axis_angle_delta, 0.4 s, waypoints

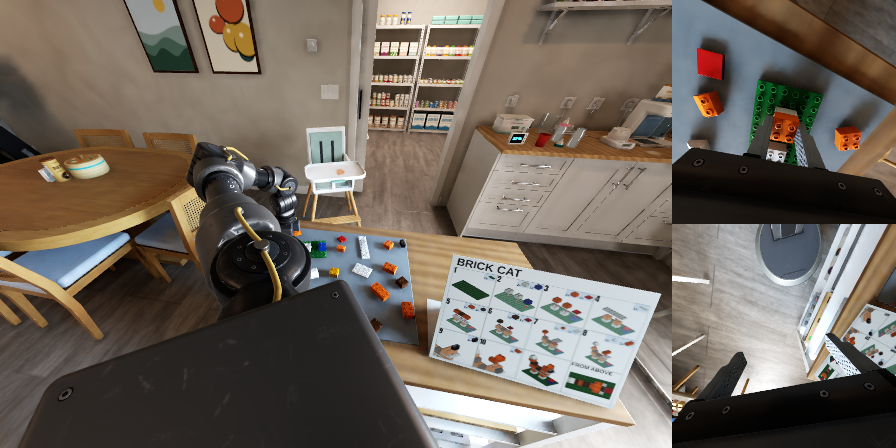R 364 -130 369, 0 0 -100, 0 100 0, 110. L 171 762 51, 0 0 -100, 34 94 0, 31. Base. Head 67 39. Camera 83 79 688, 30 72 -63, 92 -39 0

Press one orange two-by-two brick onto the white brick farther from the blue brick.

right position: 0.0 0.0 0.1
left position: 0.0 0.0 0.0; rotation: -0.39 -0.27 -0.88 0.8; gripper: 4.4
base: 0.0 0.0 0.0
